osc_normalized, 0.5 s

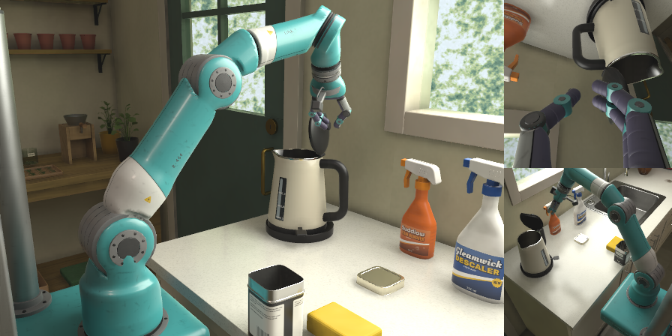R 580 34 314, 43 28 -86, -52 85 2, 12, tips 0 -15 122, 10 11 123, -10 11 123. Camera -188 -685 477, 59 77 -25, 80 -61 0

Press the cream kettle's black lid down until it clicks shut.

[0.154, 0.072, -0.040, 0.021, -0.056, 0.057, 0.96, 0.000, 0.057, -0.008, 0.000, -0.030, -0.006, 0.000, -0.030, -0.006]
